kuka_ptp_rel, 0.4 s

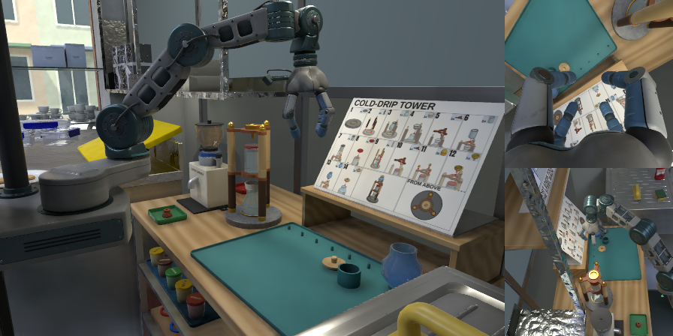R joints -33 69 36 50 -38 90 -8, 606 -152 1080, 6 -4 -100, 99 16 5, 67, tips 0 -43 158, 43 0 157, 0 43 158, -43 0 157. Torso joints 584. Base. Camera 19 -871 1192, 49 84 -23, 86 -50 0

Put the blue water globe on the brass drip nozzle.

PTP_REL {A1 8.61, A2 -0.85, A3 11.01, A4 -10.45, A5 -7.46, A6 -2.50, A7 -11.54}
GRIP(66.6)
